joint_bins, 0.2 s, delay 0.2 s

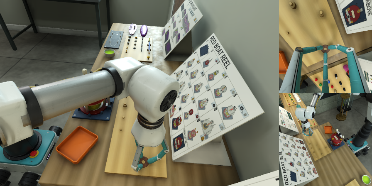R joints 104 38 -105 88 95 -79 104, 687 -224 21, 1 0 -100, 56 -83 0, 23, tips 0 -17 199, 15 9 199, -16 9 199. Torso joints 260. Base. Camera 662 -470 530, -2 73 -68, 99 8 6

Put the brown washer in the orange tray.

131 130 130 132 130 125 130 11 128 128 128 128 128 128 128 128 128 128 128 128 128
